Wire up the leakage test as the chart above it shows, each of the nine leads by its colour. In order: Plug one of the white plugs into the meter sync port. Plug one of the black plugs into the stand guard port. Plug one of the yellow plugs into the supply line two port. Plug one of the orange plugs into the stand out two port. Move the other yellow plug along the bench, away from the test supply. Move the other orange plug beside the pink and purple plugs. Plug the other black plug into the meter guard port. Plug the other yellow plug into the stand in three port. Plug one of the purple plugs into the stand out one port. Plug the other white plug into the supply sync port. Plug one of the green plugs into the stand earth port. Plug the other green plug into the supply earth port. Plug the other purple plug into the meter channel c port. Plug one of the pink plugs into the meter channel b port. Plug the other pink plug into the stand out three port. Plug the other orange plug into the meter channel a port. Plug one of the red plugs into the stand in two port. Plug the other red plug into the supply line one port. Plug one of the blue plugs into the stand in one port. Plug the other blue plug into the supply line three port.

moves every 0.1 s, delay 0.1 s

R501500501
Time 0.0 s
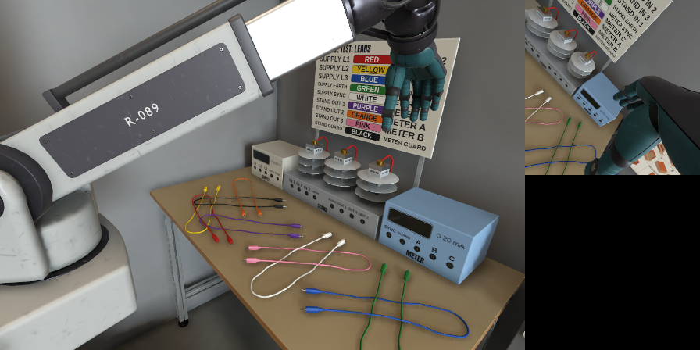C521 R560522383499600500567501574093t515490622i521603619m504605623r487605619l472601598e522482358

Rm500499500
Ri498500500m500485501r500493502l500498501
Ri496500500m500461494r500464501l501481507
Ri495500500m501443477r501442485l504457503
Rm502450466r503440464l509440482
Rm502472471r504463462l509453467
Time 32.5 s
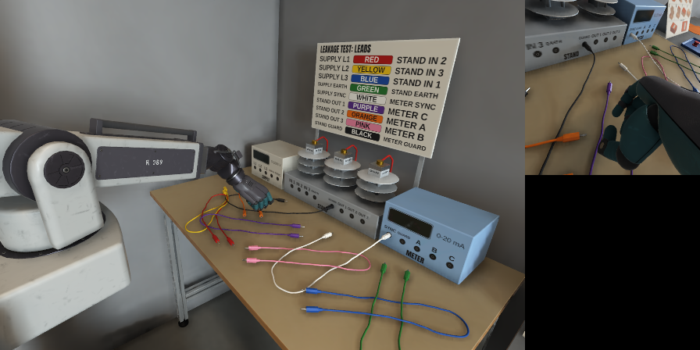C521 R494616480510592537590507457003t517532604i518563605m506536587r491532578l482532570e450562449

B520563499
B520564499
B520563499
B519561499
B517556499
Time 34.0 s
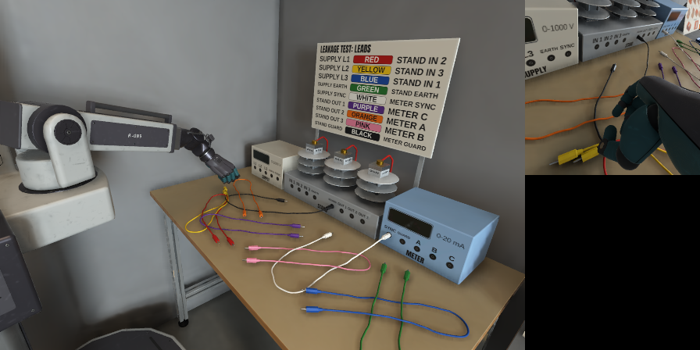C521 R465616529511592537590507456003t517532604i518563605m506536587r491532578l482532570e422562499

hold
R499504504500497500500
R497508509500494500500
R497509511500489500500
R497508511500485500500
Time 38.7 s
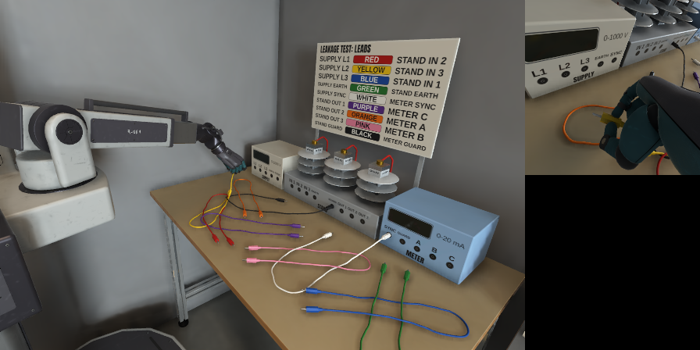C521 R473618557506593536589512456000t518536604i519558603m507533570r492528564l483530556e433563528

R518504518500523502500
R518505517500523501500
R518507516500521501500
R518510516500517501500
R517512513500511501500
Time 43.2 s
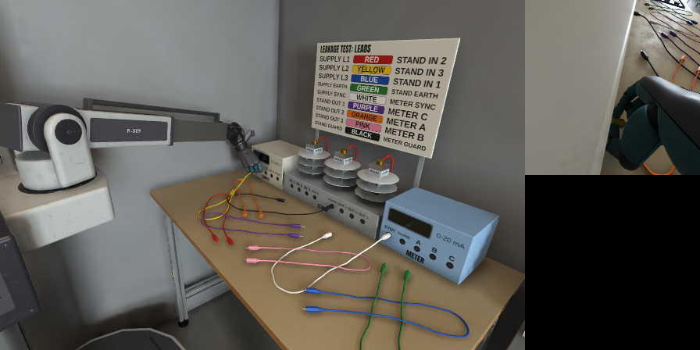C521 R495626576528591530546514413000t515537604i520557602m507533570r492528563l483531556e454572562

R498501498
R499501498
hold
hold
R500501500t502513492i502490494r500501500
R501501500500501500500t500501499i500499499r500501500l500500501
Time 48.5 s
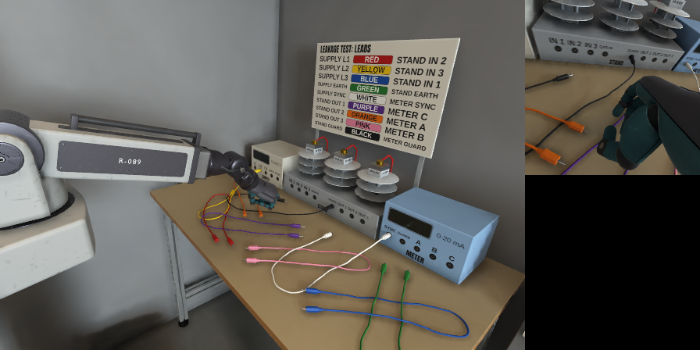C521 R500616476488593536599507514003t518532604i518563604m507536587r492531578l482532570e459562436

R500500500
hold
hold
hold
R500507508
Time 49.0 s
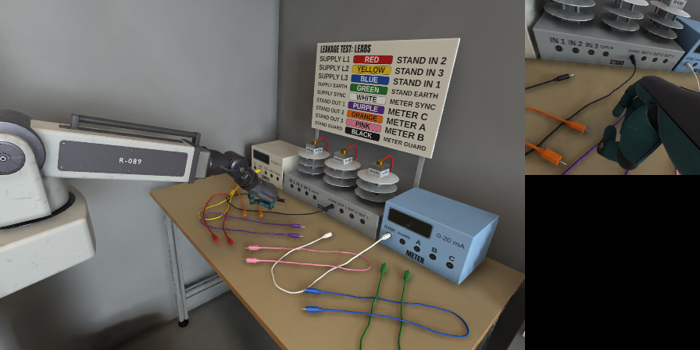C521 R499616476488593536599507514003t518532604i518563604m507536587r492531578l482532570e459562436

R499515516
R498523523
R497529527
R498533523
R499533516
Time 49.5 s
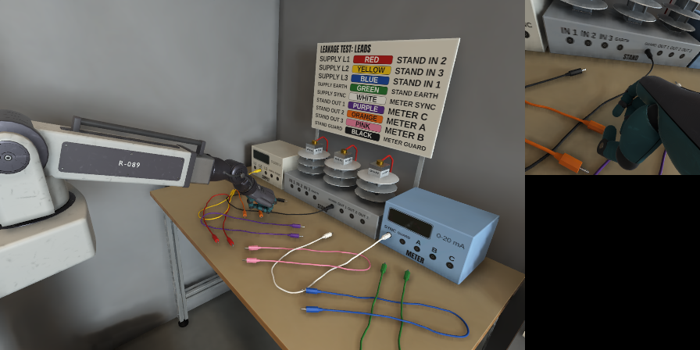C521 R498629487489593536599507514003t518532604i518563604m507536587r492531578l482532570e459573446

R500527508
R500519503
R501509500
R500505499
Ri499502503
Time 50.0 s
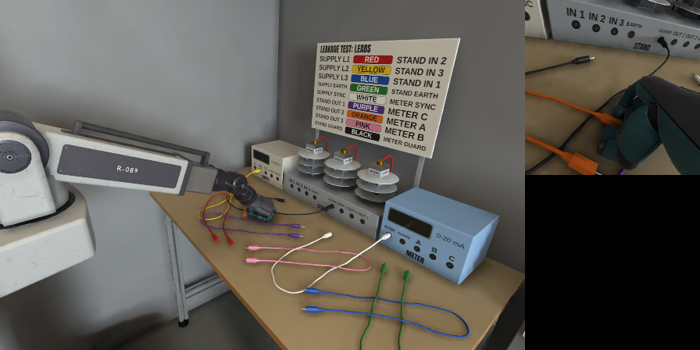C521 R498636489489593536599506514002t518532604i519562603m507536587r492531578l482532570e460579449

Rt499500501
Rt499501501i499501503
R500504500t500505501i500497502
R500503500i500497501
Rt499505500i500497501
Rt499501499i500499500
Rt500504497i501496498m500499497r500499497l501500498
Rt500508495i501493496m500498496r500499496l502499496
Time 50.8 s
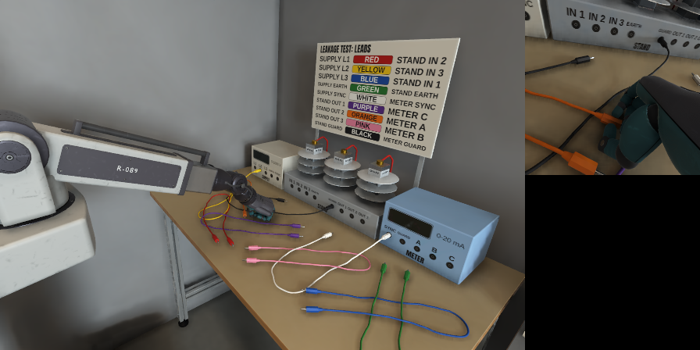C521 R498636489489593536599507514000t518535603i519559603m507536586r492531578l482532570e460579449

Rt500509496i501493497m500498496r500499496
Rt500509496i501492496m500498496r500499496l502499496
Rm500498496r500499496l501499496
Rm500499496r500499496l501499496
R501501500t500510495i502490495m500499496r500499496l501500496
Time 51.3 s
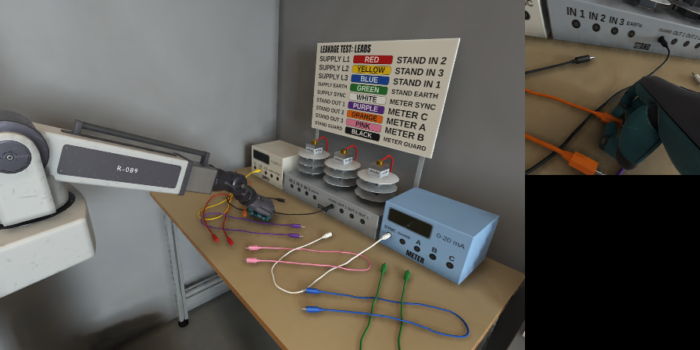C521 R498636489489593536599507514000t518536603i519559602m507533580r492529572l484530563e460579449

R503495502t501516491i503484491m500499496r500499496
R506488503500499500500t502517489i504484489m500499496r500499496l500500498
R508485504500495500500t502517490i503484490m500499496r500499496l500500498
R510487505500491500500t501512493i502489493m500499496r500499496l500500498
R512490506500486500500t501509495i502492496m500500496r500500496l500501498
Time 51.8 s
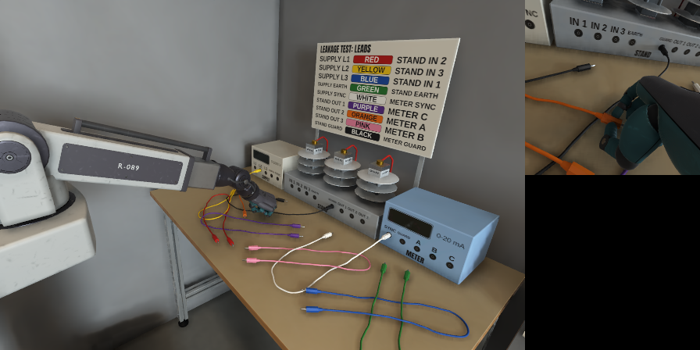C521 R501631491486593535598507521000t518536604i520558603m507532573r492528567l483530558e463575449

R514493506500482500500
R515494506500480500500t501510494i500491494m500501498
R515496506500479500500t502512493i501489493r500501498
R515498507500478500500t502514492i502487492
R516499507500478500500t502515490i503486490
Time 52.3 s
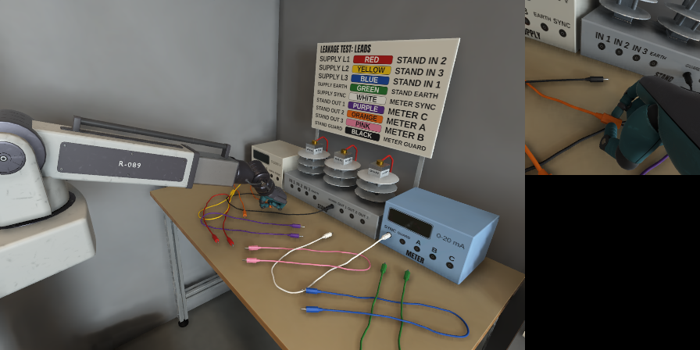C521 R507628493476593528586507551000t518536604i519558603m507532570r492529565l483531556e476573448

R515499508500478500500t502517489i504484489
R515500507500479500500t502519487i504483487
R515501508500479501500i504483488
R515502508500479501500t502517489i503485490r499500498
R515505507500479500500t502515491i503487492
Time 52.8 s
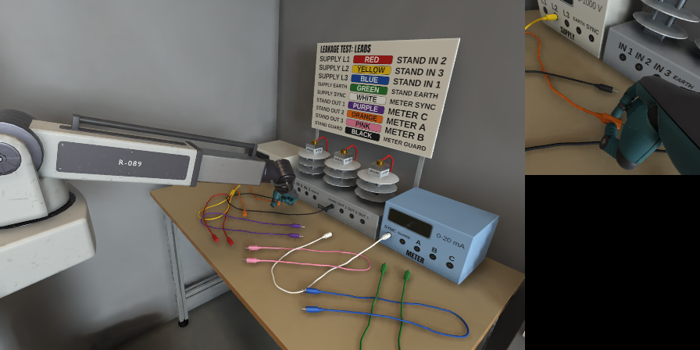C521 R515628498465593515555507583000t518536604i519558603m507532570r492529564l483531556e499574453

R513507506500480500500t502516490i503486491
R511510505500485501500t502518488i503484489
R509512504500490501500t503519487i504483488
R506514503500494500500t502517489i503485490
R504513502t502513492i502489493m500500499r500500498l501500500
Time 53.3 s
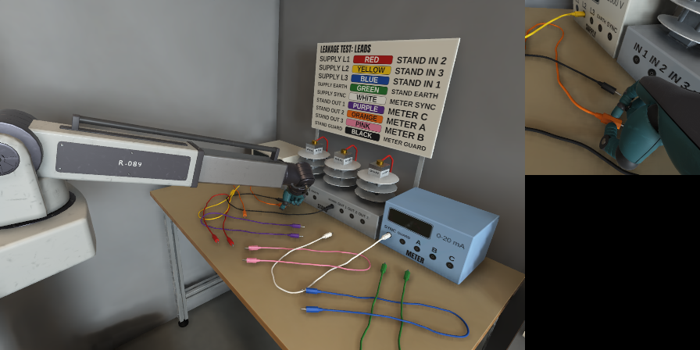C521 R520634500462592506532507594000t518536604i519558603m507532570r492529564l483531556e513579458

R502508501t501509495i501492496
hold
Rr500500499
hold
Rt500507496i501494496l500500501
Rt500502499i500498499
Rt500499500i500501500r499500500l501500500
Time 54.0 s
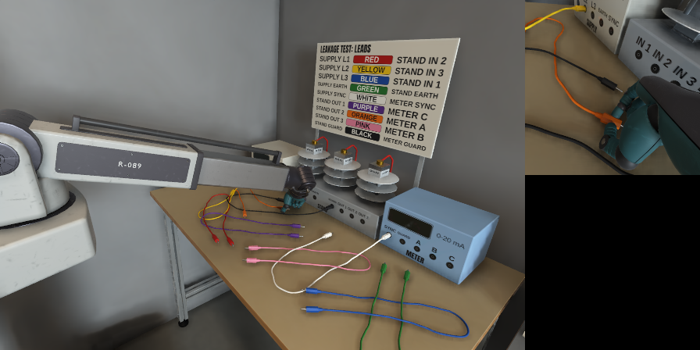C521 R520636500463593506532507594000t518536604i519559604m507532569r492529563l483531556e513581458

Rr499500500l501500500
Rt500499500r500500499
Rt500499499i500501500r500500499
Rt500497500i499503501
Rt500496501i499504501
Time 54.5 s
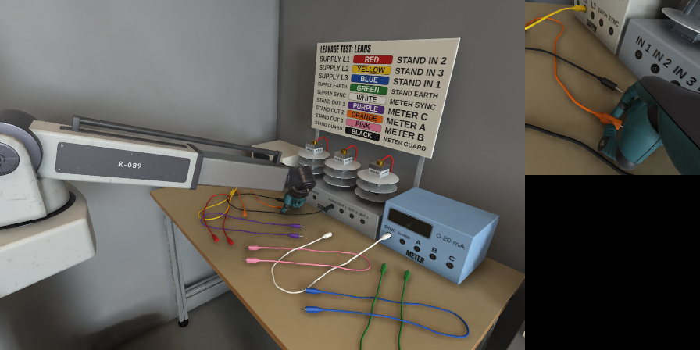C521 R520636500463593506532507594000t518534604i519560604m507532569r492528564l483531556e513581458

Rt500496500i499504501
Rt500499500i499504502
Rt500501499i499504502
hold
R501501501i499504502
hold
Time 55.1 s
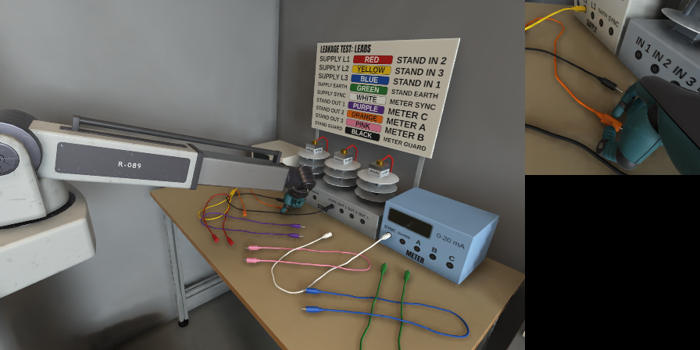C521 R520636500463593506532507594001t518531604i518562604m507532569r492528564l483531556e513581458

R500499500
R499490499
R498480498
R497477498500502500500i500499500m500501507r500501504l500499504
R497480498500506501500t499501500i500498499m500501511r500501506l500500509
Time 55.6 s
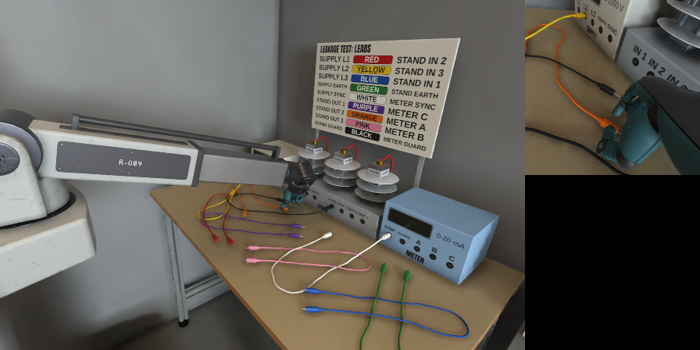C521 R519629500463593506534507594003t518531604i518566606m507532571r492529565l483531556e511575457

R498484498500515501500m500503512l500501511
R498489498500524500500m500500507r499502508
R497491497500530500500m499501505r499501507l500501504
R496491497501533500500m499501503l500501502
R496491498501535500500m500503504r500501503l500501502
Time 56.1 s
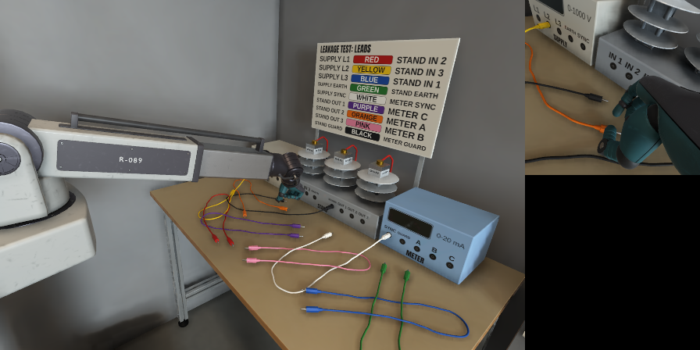C521 R518622499468592522571508570002t517532604i518564605m506534584r491530576l482531567e497569453

R496491498500535500500m500501502l500501504
R495492498500535500500m500501502
R495492498500535500500
R494493498499536500500m500501501
R493494498499536500500
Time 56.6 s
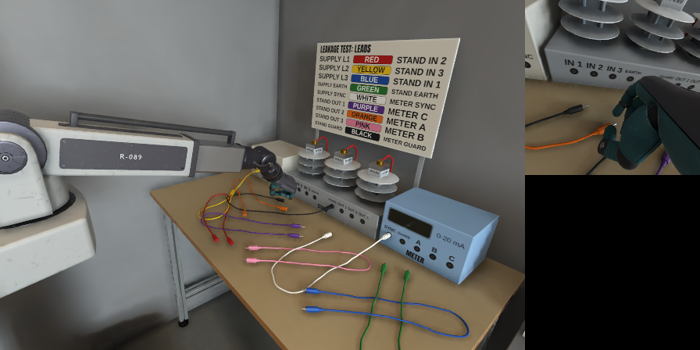C521 R516618498487592537599509512003t517532604i518564605m506536586r492532578l482532570e477564457

R492496497499536500500
R492497497499535499500
R492498499499535499500
R491500502500536500500
R491501505500536500500
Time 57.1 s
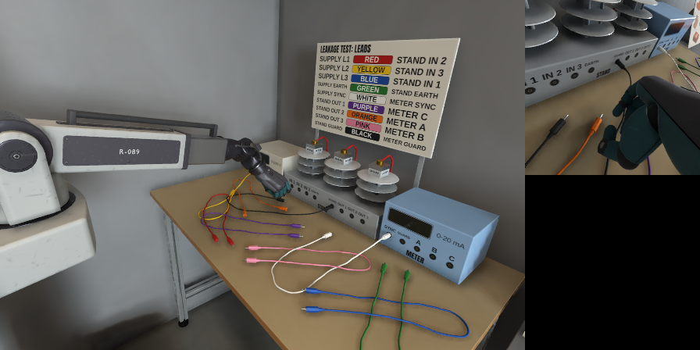C521 R513616496513592537586508449003t517532604i518564605m506536587r492532578l482532570e464563471

R492501507499536500500
R494500509498536501500
R495501510499536501500
R496502511499535501500
R496501511499535501500
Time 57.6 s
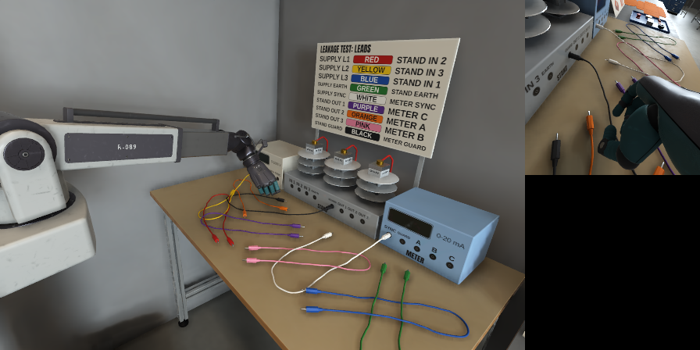C521 R509616500533592521536508407003t517532604i518564605m506536587r492532578l482532570e466563495

R497501511499534501500
R498501511499531501500
R498501510499523501500
R497501509500514501500
R498501506500507501500
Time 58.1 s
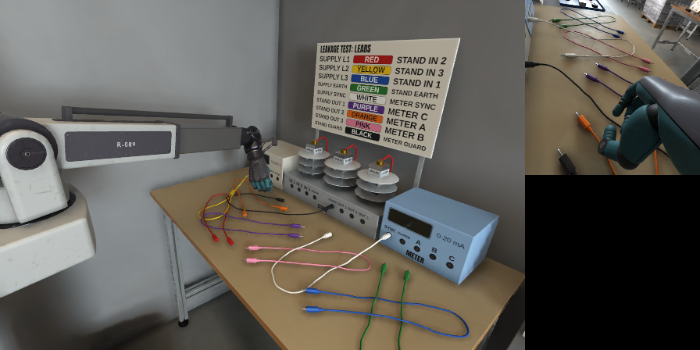C521 R508616505538592503490507401003t517532604i518564605m506536587r492532578l482532570e474564511

hold
hold
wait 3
R501499499
hold
R501500499
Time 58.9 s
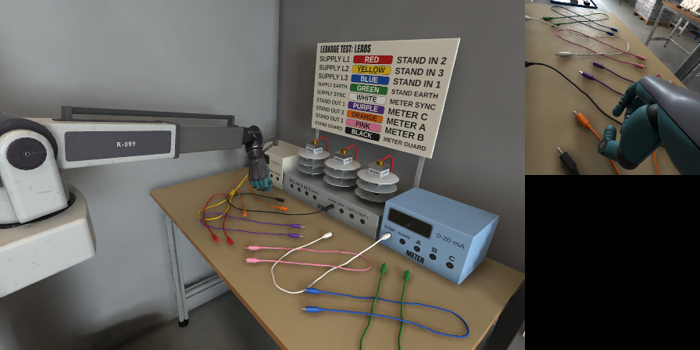C521 R508616505538593502488507401003t517532604i518564605m506536587r492532578l482532570e475564512

hold
hold
R507506497500501500500
R515514495500503500500
R522522493500504500500
R526528491500505500500
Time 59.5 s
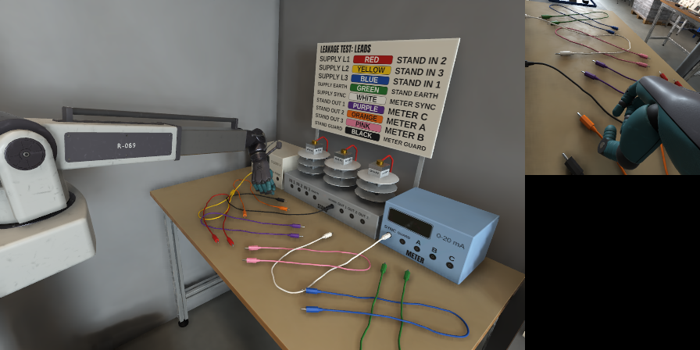C521 R513622503538592500484507402003t517532604i518564605m506536587r492532578l482532570e481569511

R522532493
R515532495500502500500
R507525497
R502518499
R501509500
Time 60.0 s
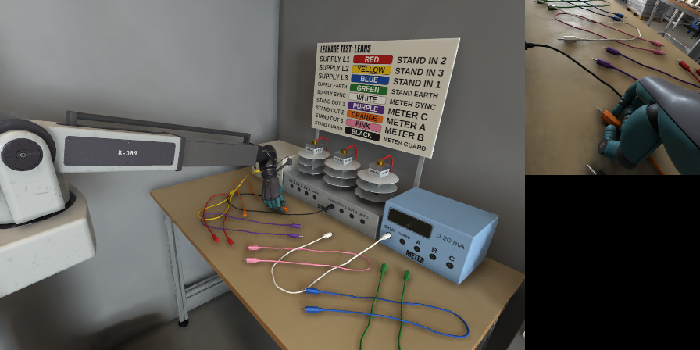C521 R520636501538592498480507402002t517532604i518563604m506536587r492532578l482532570e488582511

hold
hold
Rt500501500i500500502
Rt500505500i500497501
hold
Rt500503500i500502502
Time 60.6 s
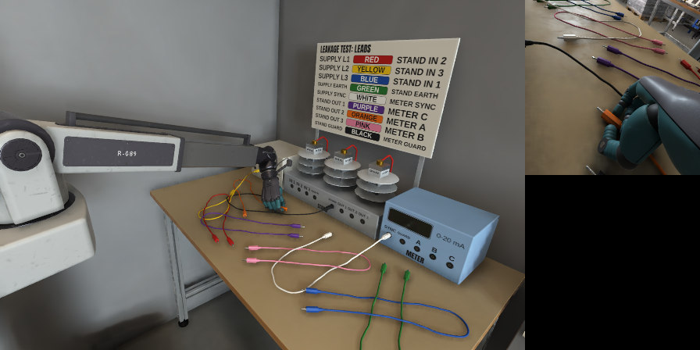C521 R520636501538592499480507402000t518534604i519560603m506536587r492532578l482532570e488582511

Rt500502498i500499500m500500499r500499498l500500499
Rt500506497i501495499m500498496r500499496l501499497
Rt500509496i501492497m500498496l501499496
Ri501493498m500498496r500499496l502499496
Rt501509496i501492497m500498496r500499496l502500496
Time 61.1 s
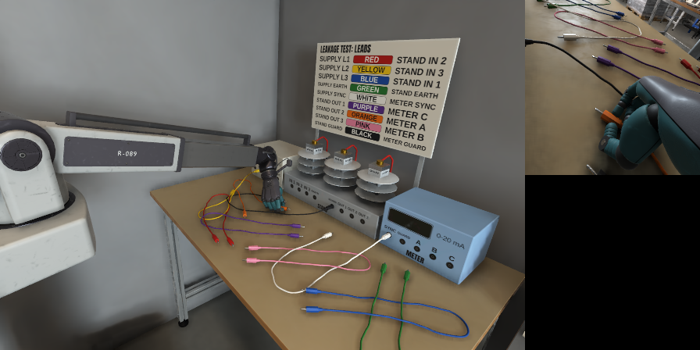C521 R520636501538592499480507402000t518536603i519559602m507535583r492531575l483531567e488582511

Rt501509496m500498496r500499496l501500496
Rt501509496m500499496r500499496l501499496
R501501500t501511495i502491496m500499496r500499496l500499496
R502492498t502517490i503485491m500499496r500499496
R505480496t502518489i503484490m500499496r500499496l500500498
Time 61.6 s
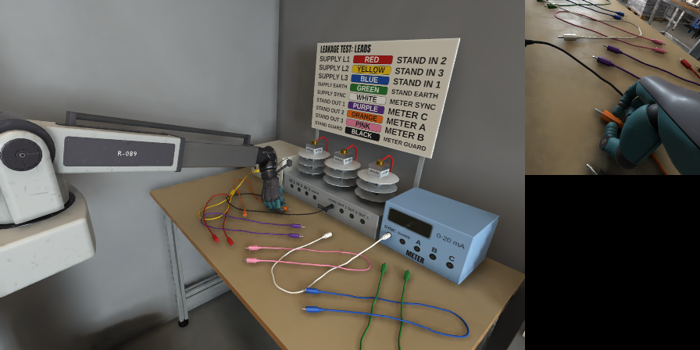C521 R520636501538592499480507402000t518536603i520559603m507533577r492529570l483530560e488581510

R508468492500497500500t502517490m500499496r500499496l500501498
R513464487501493500500t502512494i502489494m500499496r500500496
R519468480501489501500t502508496i501492496m500500497r500500496l500501498
R524475475501485501500m500501498
R528486471502482500500t502510495i500491494m500501498l501500500
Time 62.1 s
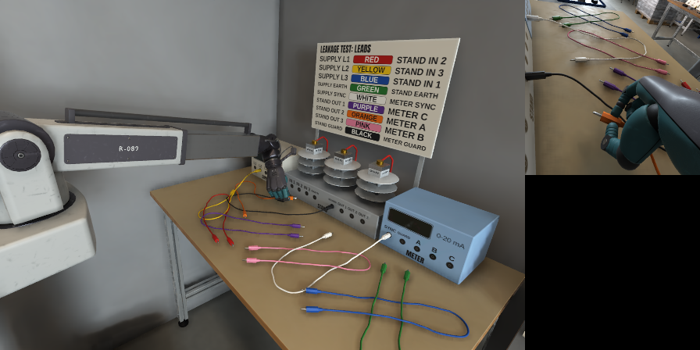C521 R527620494537593505493508401000t517537604i520559604m507531571r492528565l483531556e492566499

R530494468502481500500t503512494i502489493r500501498
R531499467501481500500t503514492i503487491
R530501467501481501500t503515491i503486490
R530502466501481501500t503517490i501484489
R531502466501481501500t503519488i503483488
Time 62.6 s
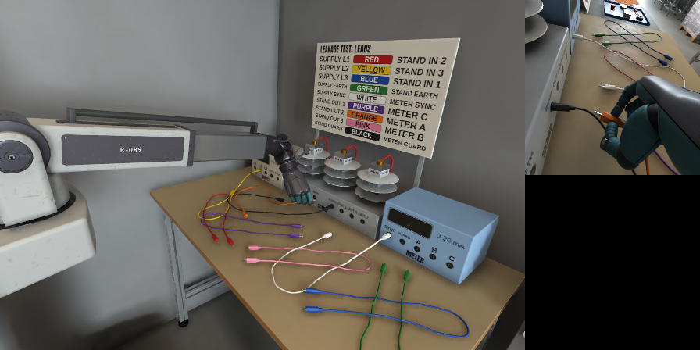C521 R543618478530593519527511404000t517537604i519558603m507532570r492529564l483531556e499564475

R532503467501481501500
R532504468501482500500
R533508473501485500500
R533513479501489500500
R527516491501494500500
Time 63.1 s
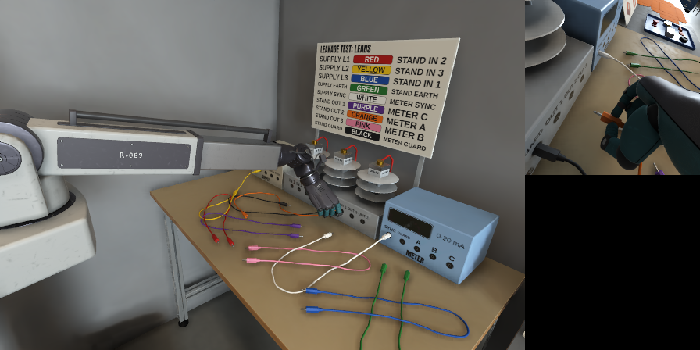C521 R559620462520594529555514418000t517537604i520558603m507532570r492529564l483531556e512566455

R518517502500497500500
R509511505
R503504502t503515492i502487491
Rt503510495i501491494m500500499r500500498l501500500
Rt503508496i501492495
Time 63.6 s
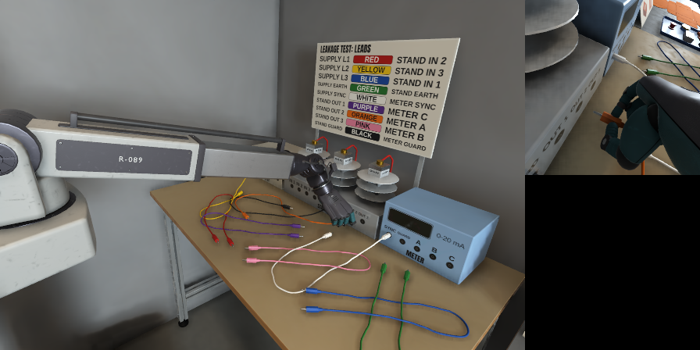C521 R566626462519593530558514420000t517537604i520558603m507532570r492529564l483531556e516570455

Rl500500501
Rr499500499
hold
hold
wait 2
R501500501501499499500
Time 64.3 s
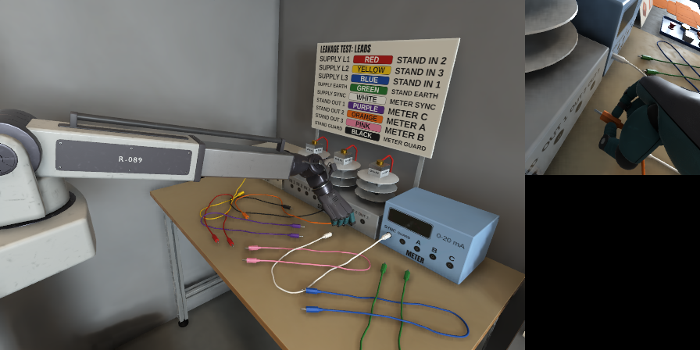C521 R566626462519593530558514420000t519536604i519559603m507532569r492529563l483531556e516570455

R503501502502496498500
R504502503502495497500
R504502503502495497500
R504502503501496498500
R504501503501497499500
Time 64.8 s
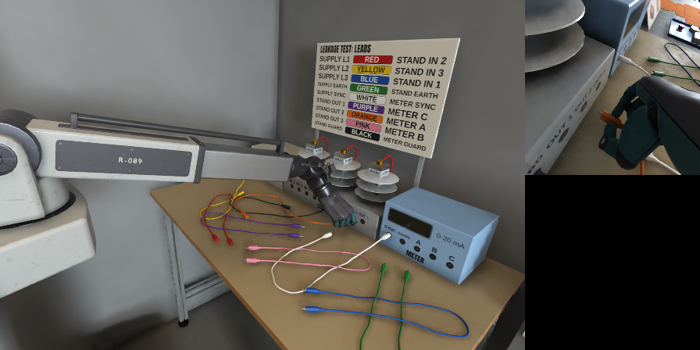C521 R567626463520592534564514424000t519536604i519559603m507532569r492529563l483531556e516571453

R504501503501498499500
R504501503
R505500503
R505500503
R504500503
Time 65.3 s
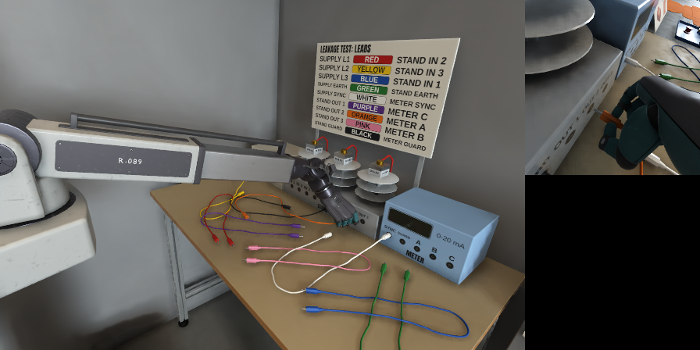C521 R570627465520591535566514426000t519536604i519559603m507532569r492529563l483531556e518572454

R504500503
R505500504
R506500504
R505500503t502511495i502490494m500500501
Rt502513494i502488493
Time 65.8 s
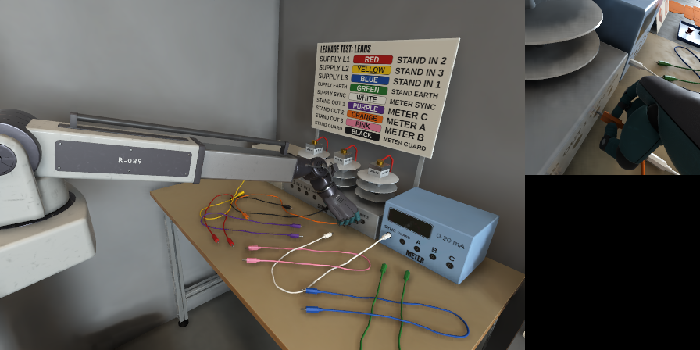C521 R572627466521591536566514426000t518536604i519559603m507532569r492529563l483531556e519572455

Rt502515492i502487491
Rt503517491i502485490
Rt504518489i502484488
R502500503500501500500t504521486i503482486
R503500504500502500500t504522485i504482486
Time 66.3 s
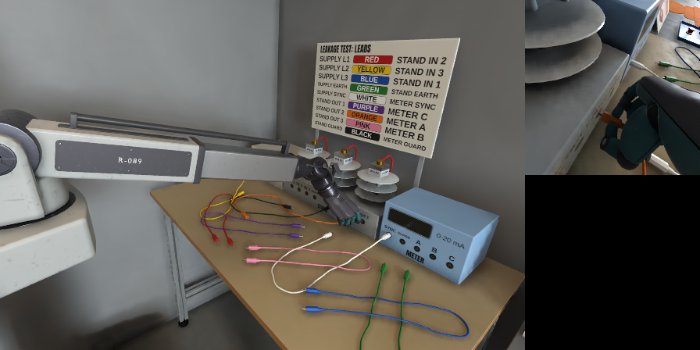C521 R572627466521591536566514426000t517536604i519558603m507532570r492529563l483531556e520572456

R505500506500503500500
R506500507500503500500t505522486
R506500508500503500500
R507501508500503500500
R506501507499502501500
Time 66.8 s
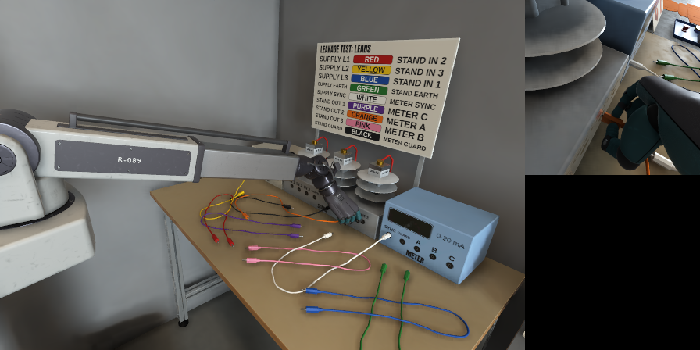C521 R573627468523591534561514422000t516537604i519558602m507532570r492529563l483531556e521572459

Rt505522485i504482487
R503501505500499500500
R501501502500496500500
R499501500500495500500
R499501499499495500500
